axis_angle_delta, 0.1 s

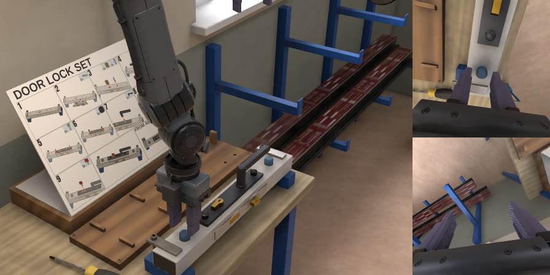R 546 -24 1226, 0 0 -100, 0 100 0, 94. L 101 475 992, 0 0 -100, -94 -35 0, 34. Base. Camera -653 919 1719, 71 -47 -52, -55 -83 0

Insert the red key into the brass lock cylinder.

right position: 0.0 0.0 0.0
left position: 1.9 -1.1 1.3; rotation: -0.22 -0.98 -0.04 0.1; gripper: 2.3
base: 0.0 0.0 0.0
